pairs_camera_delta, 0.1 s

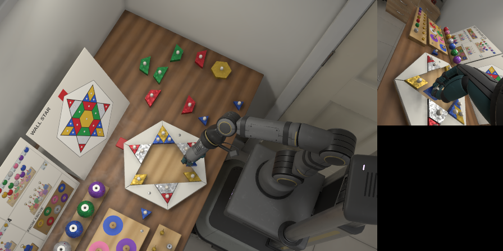R 11 118 1448, -13 37 92, -87 41 -28, 4, tips 13 29 104, 20 45 105, 5 47 105. Base. Camera 1461, 11 -36 -93

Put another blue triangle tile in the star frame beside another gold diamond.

position x=-7 y=+10 z=-2 rotation rx=-0.2 ry=-0.4 rz=+0.1 grip=-4 thumb thumb_x=+1 thumb_y=+10 thumb_z=-3 index index_x=-1 index_y=-5 index_z=-2 middle middle_x=+0 middle_y=-6 middle_z=-3 | base forward=+0 left=+0 turn_left=+0.0
